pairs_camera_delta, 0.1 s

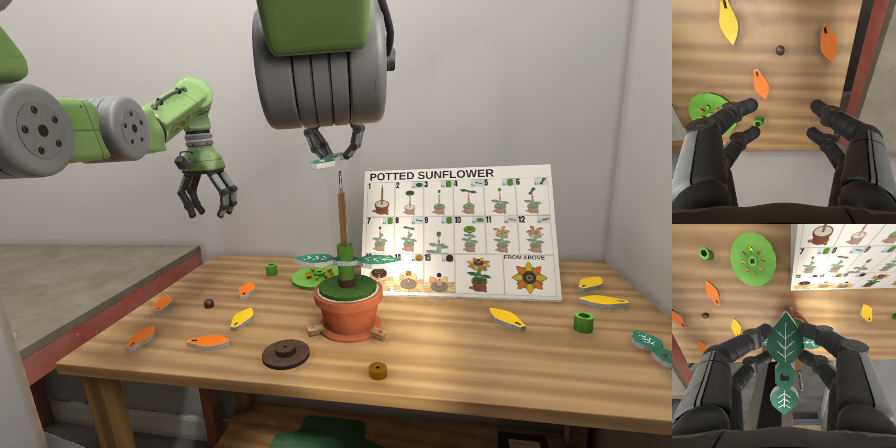R 0 -146 813, 7 96 26, 97 -1 -24, 28, tips 18 -20 147, 18 24 146, -18 25 146, -18 -23 146. L -297 -32 947, 8 96 26, -96 0 28, 58, tips 19 37 147, 18 -37 146, -18 -37 146, -18 37 146. Base. Camera 402, -7 -96 -26

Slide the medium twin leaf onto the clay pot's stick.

R: position x=+1 y=+1 z=-4 grip=-15 thumb thumb_x=+0 thumb_y=+10 thumb_z=-3 index index_x=+1 index_y=-13 index_z=-4 middle middle_x=+1 middle_y=-14 middle_z=-4 ring ring_x=+1 ring_y=+12 ring_z=-4 | L: position x=+0 y=+0 z=+0 grip=+1 thumb thumb_x=+0 thumb_y=+0 thumb_z=+0 index index_x=+0 index_y=+0 index_z=+0 middle middle_x=+0 middle_y=+0 middle_z=+0 ring ring_x=+0 ring_y=+0 ring_z=+0 | base forward=+0 left=+0 turn_left=+0.0
